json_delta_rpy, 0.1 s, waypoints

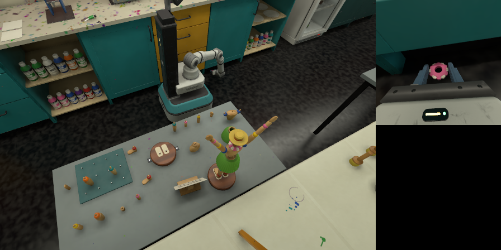R 560 394 35, 2 89 -46, 100 -3 -1, 48. Base. Camera -549 -1325 1662, 23 52 -82, 92 -39 1

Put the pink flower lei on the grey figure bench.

{"arm": {"position": {"x": -5.4, "y": -47.5, "z": 18.9}, "rotation": {"roll": -0.1, "pitch": 0.3, "yaw": 0.1}, "grip": 0.35}, "base": {"forward": -0.7, "left": 0.0, "turn_left": 0.0}}
